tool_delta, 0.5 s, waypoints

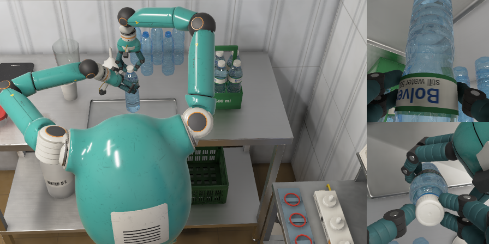R -182 1148 1441, -1 100 1, -100 -1 4, 22, tips 0 -20 145, 12 19 146, -12 19 146. L -185 1234 1440, 59 67 44, -61 2 79, 50, tips 0 34 145, 12 -33 146, -12 -32 147. Base. Camera 1384, 2 71 70, 100 -3 0

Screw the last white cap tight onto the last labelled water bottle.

R500501501500500500501t500498500i500501501m500501501 L500500501500500500485t500478495i500518496m500516496 B500500500
